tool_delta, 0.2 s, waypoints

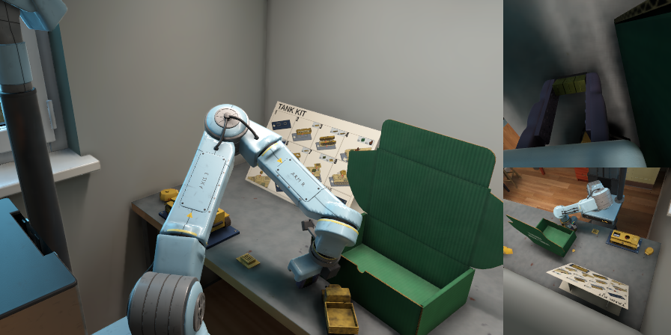R 151 644 801, -17 94 29, 86 0 52, 29. Camera 663, 1 41 91, 100 -1 0

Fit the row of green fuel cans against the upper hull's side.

R504499495500501500496
